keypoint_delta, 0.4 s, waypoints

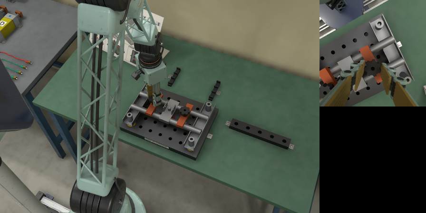R -76 1218 908, 0 100 0, -47 0 88, 44. Base. Camera 1368, -3 82 57, 100 4 0

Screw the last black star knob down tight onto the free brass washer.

R500500501461499502540500494 B500500500
